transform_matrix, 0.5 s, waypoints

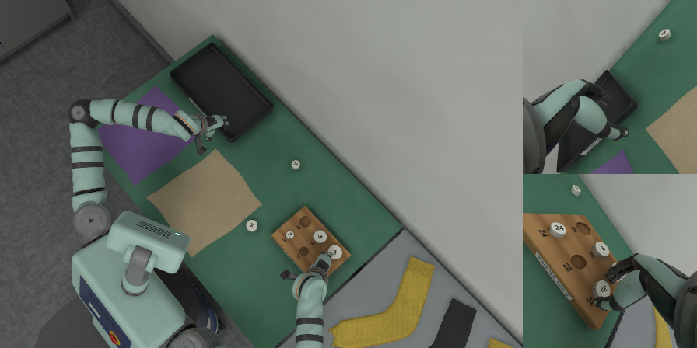R 565 -281 54, 0 0 -100, 98 21 0, 38, tips 12 14 104, 18 65 106, 3 64 105. L 603 239 100, 0 0 -100, -100 0 0, 50, tips 13 -8 105, 18 -70 105, 3 -71 105. Base. Camera 284 -317 1555, 22 23 -95, 75 -66 1
right matrix: -0.214 0.977 0.003 0.565 0.977 0.214 0.002 -0.281 0.001 0.004 -1.000 0.054; gripper: 0.038; thumb: 0.012 0.014 0.104; index: 0.018 0.065 0.106; middle: 0.003 0.064 0.105
left matrix: -0.002 -1.000 -0.004 0.603 -1.000 0.002 0.001 0.239 -0.001 0.004 -1.000 0.100; gripper: 0.050; thumb: 0.013 -0.008 0.105; index: 0.018 -0.070 0.105; middle: 0.003 -0.071 0.105
base: 0.000 0.000 0.000

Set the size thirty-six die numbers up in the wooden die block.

right matrix: -0.464 0.886 0.003 0.543 0.886 0.464 0.001 -0.203 0.000 0.003 -1.000 0.079; gripper: 0.050; thumb: 0.012 0.008 0.104; index: 0.018 0.071 0.105; middle: 0.003 0.070 0.105
left matrix: -0.002 -1.000 -0.003 0.603 -1.000 0.002 0.000 0.239 0.000 0.003 -1.000 0.101; gripper: 0.051; index: 0.018 -0.069 0.105; middle: 0.003 -0.071 0.106
